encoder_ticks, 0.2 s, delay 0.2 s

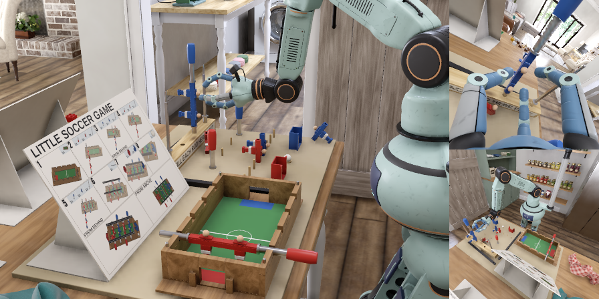R joints 34 53 112 -33 -72 98, 598 -260 179, 98 -4 -17, -4 -100 0, 42, tips 0 -29 147, 25 14 146, -25 14 146. Torso joints 315. Base. Camera 125 1243 661, 25 -89 -39, -96 -26 -2
2433,2656,3319,1673,1225,3168,42,0,-29,147,25,14,146,-25,14,146,315,0,0,2048

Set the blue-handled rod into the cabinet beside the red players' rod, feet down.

2415,2680,3254,1679,1258,3183,32,0,-23,146,21,12,146,-21,12,146,315,0,0,2048
